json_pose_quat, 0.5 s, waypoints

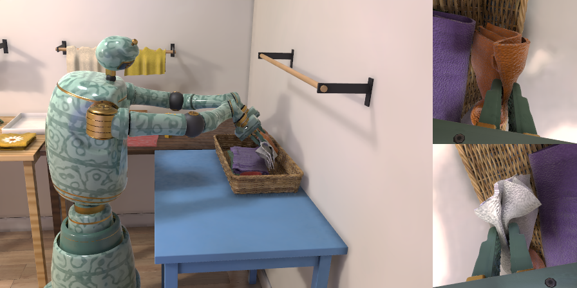R 734 15 143, 70 -12 -70, -69 14 -71, 12. L 770 165 142, 70 -14 -70, 68 -13 72, 10. Base. Camera 246 -1609 715, 16 93 -33, 99 -16 4
{"right": {"position": [0.734, 0.015, 0.143], "rotation": [0.252, -0.587, 0.711, -0.294], "gripper": 0.012}, "left": {"position": [0.770, 0.165, 0.142], "rotation": [0.303, 0.710, 0.586, 0.245], "gripper": 0.010}, "base": [0.000, 0.000, 0.000]}

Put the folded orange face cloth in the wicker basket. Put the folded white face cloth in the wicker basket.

{"right": {"position": [0.693, 0.024, 0.115], "rotation": [0.196, -0.608, 0.735, -0.229], "gripper": 0.007}, "left": {"position": [0.728, 0.173, 0.113], "rotation": [0.237, 0.735, 0.605, 0.195], "gripper": 0.006}}
